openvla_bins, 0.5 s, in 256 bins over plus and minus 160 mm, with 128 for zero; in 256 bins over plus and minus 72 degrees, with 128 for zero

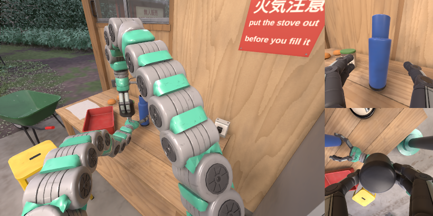R -173 -10 692, 0 86 52, 19 51 -84, 65, tips 0 -44 145, 12 38 146, -12 37 146. L -166 50 1018, 26 -50 82, 96 14 -22, 112, tips 0 65 146, 12 -64 147, -12 -64 147. Camera 715, 0 -85 -52

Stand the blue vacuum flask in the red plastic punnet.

128 128 128 128 128 128 101 128 128 128 128 128 128 128 128 128 147 98 190 128 128 128 163 128 121 128 128 142 128 128 142 128
